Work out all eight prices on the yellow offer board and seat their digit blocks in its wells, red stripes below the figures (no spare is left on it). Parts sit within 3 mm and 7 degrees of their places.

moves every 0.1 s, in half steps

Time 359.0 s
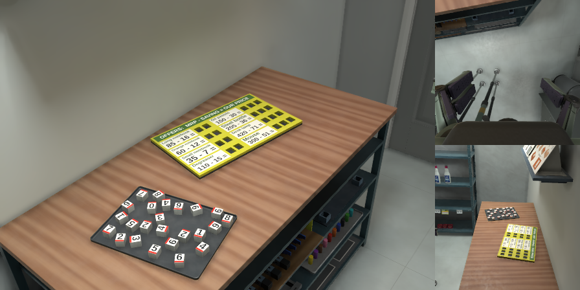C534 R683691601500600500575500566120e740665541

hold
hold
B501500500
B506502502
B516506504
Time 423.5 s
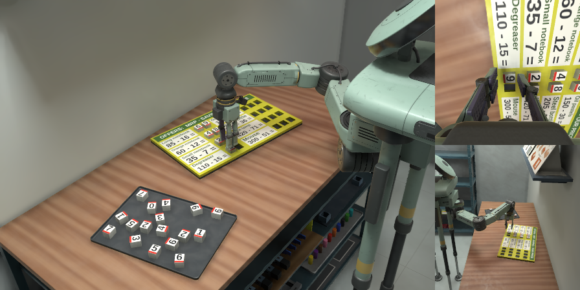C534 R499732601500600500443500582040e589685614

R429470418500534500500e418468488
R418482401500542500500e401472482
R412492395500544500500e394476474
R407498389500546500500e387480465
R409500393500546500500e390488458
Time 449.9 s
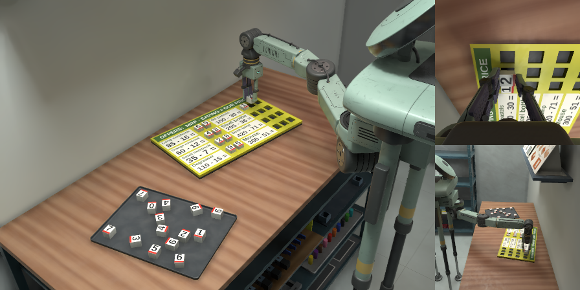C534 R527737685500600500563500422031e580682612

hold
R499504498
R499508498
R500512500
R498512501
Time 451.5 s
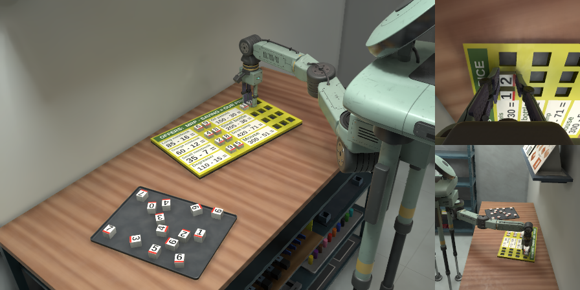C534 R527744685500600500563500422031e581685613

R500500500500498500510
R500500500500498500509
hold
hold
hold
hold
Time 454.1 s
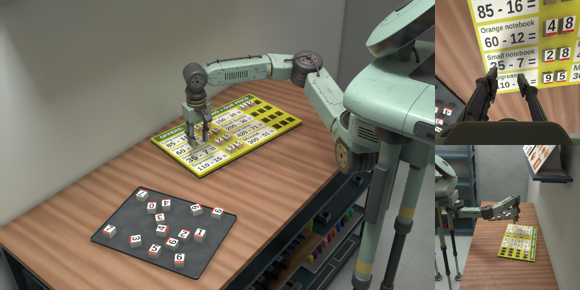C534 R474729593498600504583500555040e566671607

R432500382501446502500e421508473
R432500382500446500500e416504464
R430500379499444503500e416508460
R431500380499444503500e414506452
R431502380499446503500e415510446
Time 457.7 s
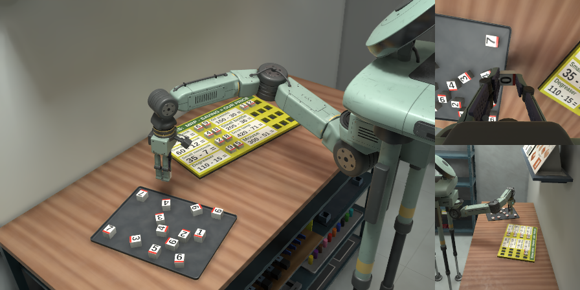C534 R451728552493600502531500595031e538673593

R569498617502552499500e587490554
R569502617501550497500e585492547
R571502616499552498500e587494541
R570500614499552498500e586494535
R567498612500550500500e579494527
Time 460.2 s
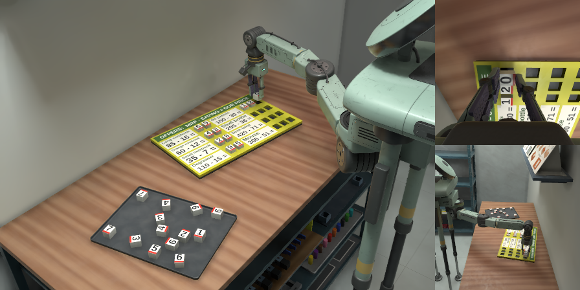C534 R534737691506600504563500422031e579682612

hold
hold
hold
R498506501
R498510501
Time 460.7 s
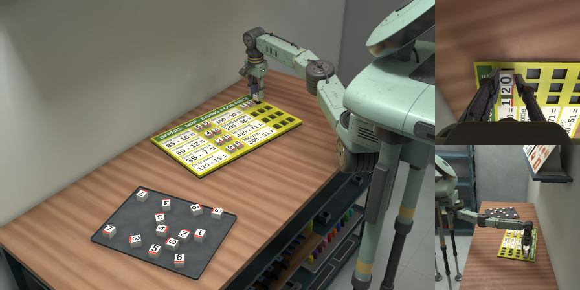C534 R534738691506600505563500422031e579682612

R498512501
R500512500
R500512500
R500512500
R500512500
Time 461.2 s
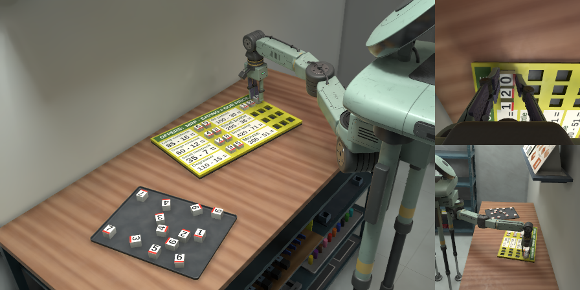C534 R534740691506600505563500423031e580684613

R500512500
R500510500
R500510500
R500508500
R500504500498500501500
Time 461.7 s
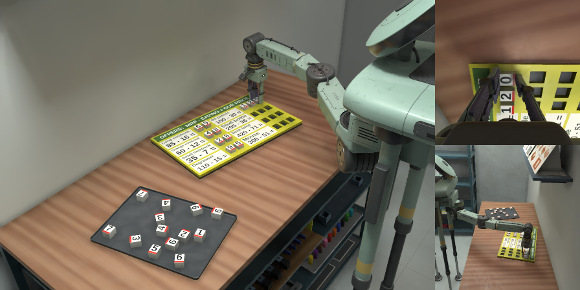C534 R534743691506600505563500422031e580685613

hold
hold
R500502500500500500510
R500502500500500500509
hold
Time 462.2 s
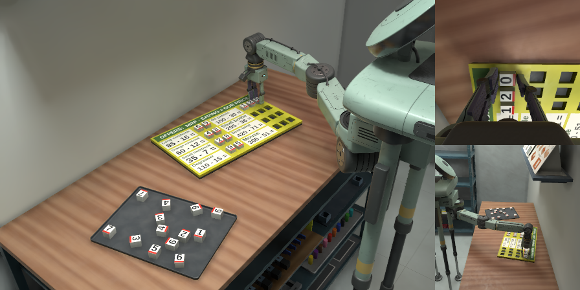C534 R534743691505600504563500422040e580686613

hold
R500496500
R500484500
R499466498
R495452487500496500500
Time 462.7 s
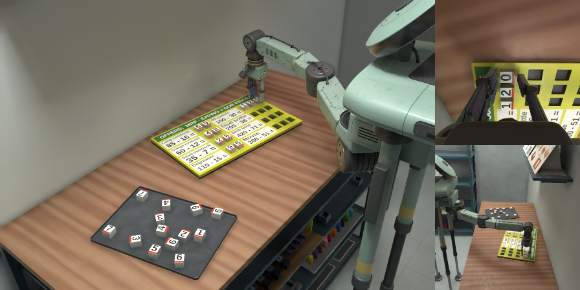C534 R534739691505600504563500423040e580684613

R491446471500490500500e530460497
R484452442500482500500e558454498
R476464415498474501500e575460495
R468478389498466501500e577468494
R464486378498462501500e564472492
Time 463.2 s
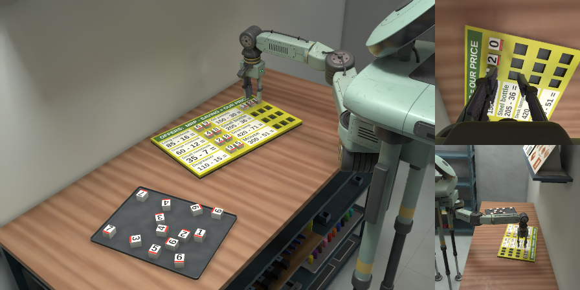C534 R528729671504600506579500438040e595674612

R461494373497460502500e551482492
R461498371497458502500e537488493
R461500371496458500500e524490494
R461500371496460500500e511492496
R459500367496460500500e503492498
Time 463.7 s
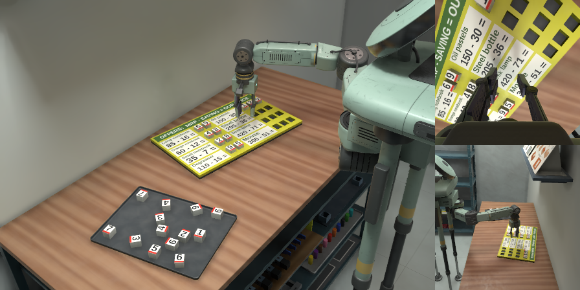C534 R518729637502600505596500471040e604670610

R461500373497460502500e493494499
R461500373497458502500e484494500
R461500373497458499500
R459500372497460499500
R458500370496460500500e452500504
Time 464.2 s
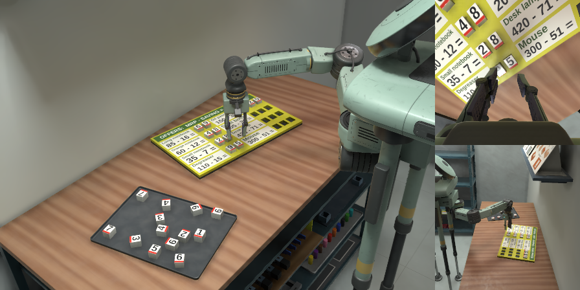C534 R508729603500600505600500508040e599668610

R461500373496460500500e445494501
R461500371497458499500e436494499
R460500371497458499500e427498497
R460500371497460499500e418498493
R461500373498460501500e413498487
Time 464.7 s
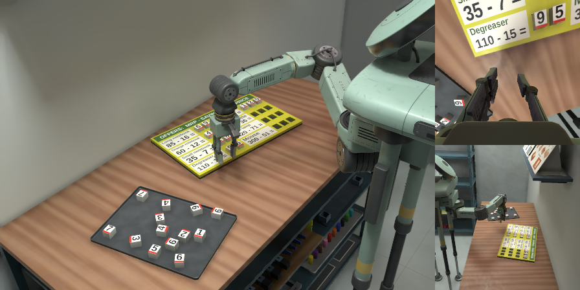C534 R499729573500600503591499540040e581667609

R460500371498460501500e405500482
R460500371497460499500e401500475
R461500373497460499500e398496465
R461500373497458499500e396500457
R461500373497460499500e394506449
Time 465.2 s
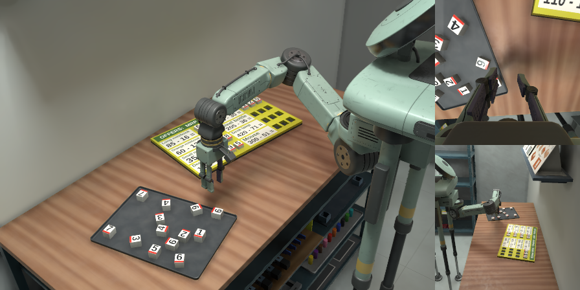C534 R489729539499600502571499571040e555666600

R460506371497460499500e393508438
R462512374498460501500e398510431
R466522384498462501500e409516431
R470532400497468499500e424522437
R479544429497478499500
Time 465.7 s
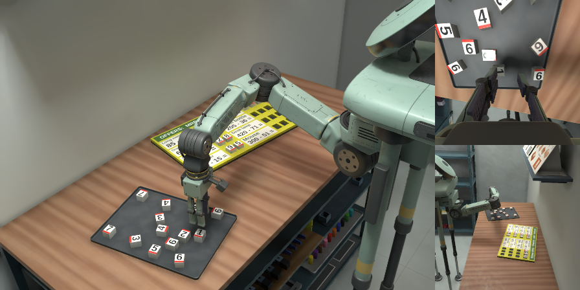C534 R479734506501600500541499591040e529669583

R487544459498486501500
R494530481
hold
hold
hold
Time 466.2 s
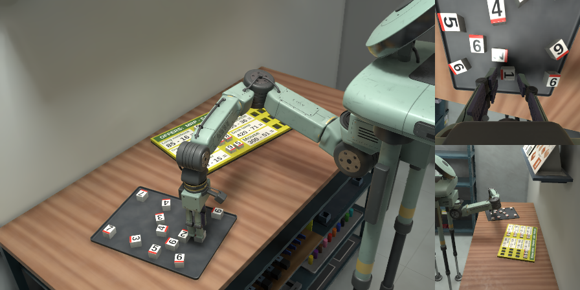C534 R478739502500600500537500593040e524673579

hold
R498510501
R500520500
R500526500
R500524500
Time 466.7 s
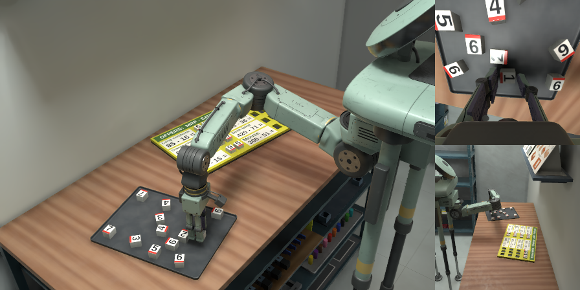C534 R478743502500600500537500593040e524675580

R500516500
R500508500500500500485
R500504500
hold
hold
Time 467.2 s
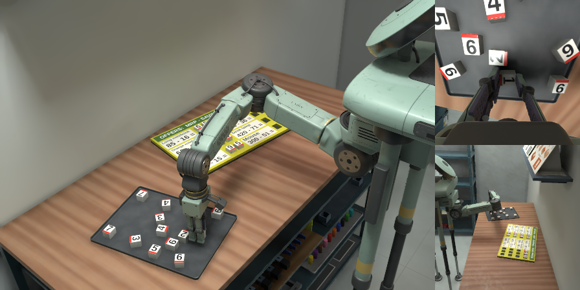C534 R478745502500600500537500593031e524676580

hold
hold
R500498500500500500493
R500482500500500500504e503484498
R500460504
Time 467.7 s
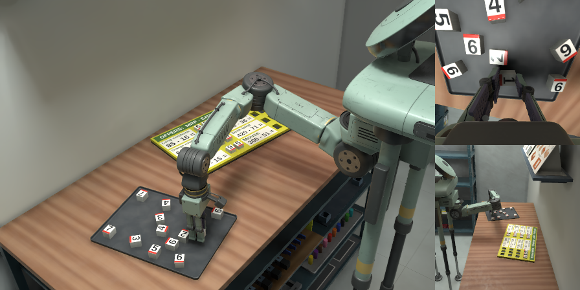C534 R478744502500600500537500593031e524675580

R503440514500496500500
R509434529500494500500
R519444558502490499500
R527458586502484499500e563484556
R533474610500480500500e584496573
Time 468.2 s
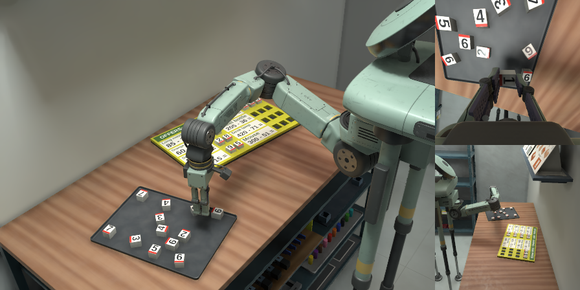C534 R481729514500600500530500596031e533669587

R540484626500478500500e598506578
R543494632501476497500e602518574
R540498629501476497500e600522561
R540500631502476499500e605524554
R540500629502476499500e606524547
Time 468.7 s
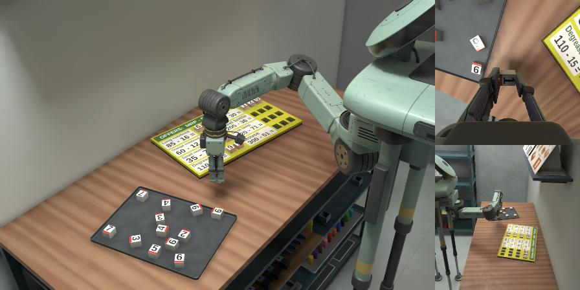C534 R493727551500600500507500600031e561674606

R541500633502476499500e603526537
R540502631502476499500e598526528
R539502629502476499500e591524520
R539500632502476499500e586524514
R539500629500476500500e577520507
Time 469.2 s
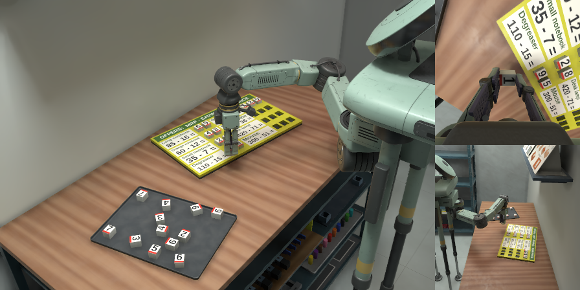C534 R504727585500600499484500599031e586681613

R540500631502476499500e573514503
R539500629502476499500e566484495
R540500631502476499500e556484494
R540500631503476501500e545498495
R540500631503476501500e533508498
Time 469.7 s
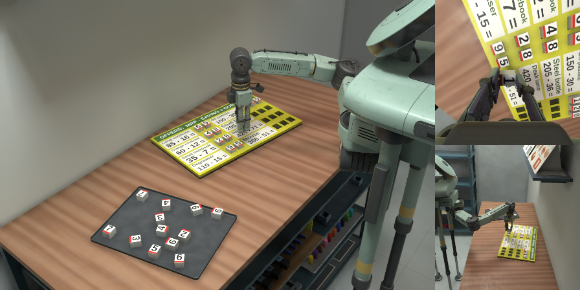C534 R514727616500600499465500594031e603681612

R539500632502476499500e520508498
R539500632502476499500e509506500
R540506629503476501500e501508502
R539512629503476501500e490506503
R535524618502478499500e486514503
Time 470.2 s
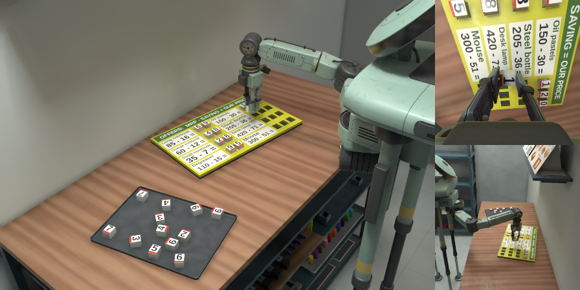C534 R525729653500600499444501583031e605683612

R529532603502482499500e481518503
R519542572503486501500e484516504
R509546545503492501500
R502528520503496501500
R498510505
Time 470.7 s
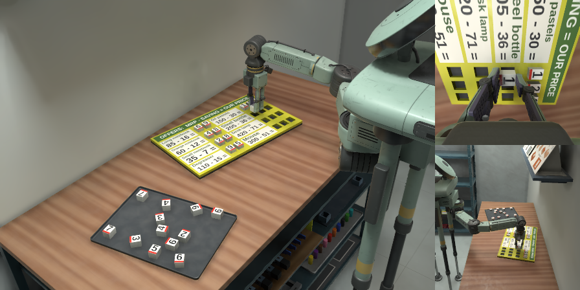C534 R530737667500600500437500578031e601688613

R498500501
hold
hold
R500504500
R500508500
R500512500499500498500
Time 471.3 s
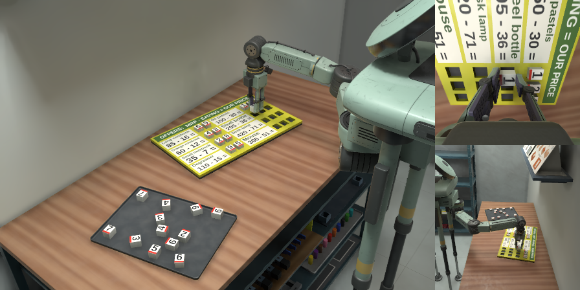C534 R530738667500600500437500578031e601688613

R499512498
R497510499
R500510500
R500510500
R500510500
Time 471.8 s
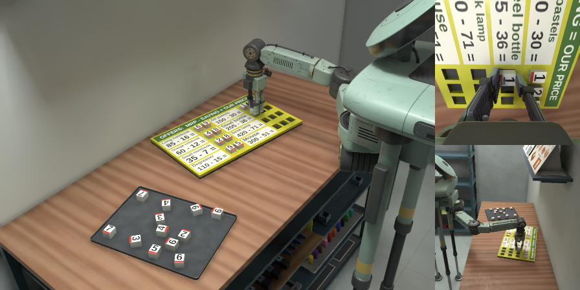C534 R529741667500600500437500578031e601690614

R500508500
R500510500
R500510500
R500508500
R500504500
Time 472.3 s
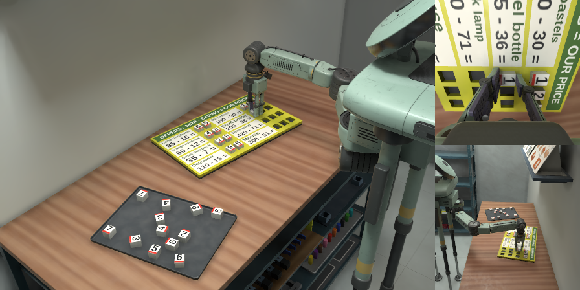C534 R529743667500600500437500578031e601691614

hold
hold
R500500500500500500510
R500500500500500500509
hold
hold
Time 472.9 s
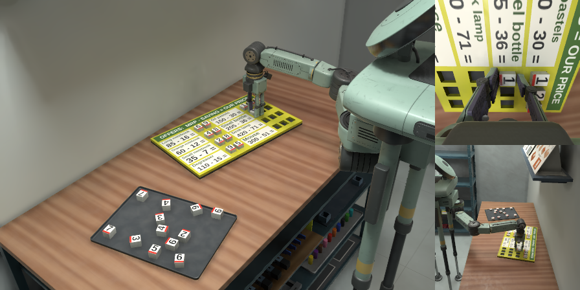C534 R529744667500600500437500578038e601691614

hold
hold
R500492500
R500476500
R498458492
R494446481500502500500
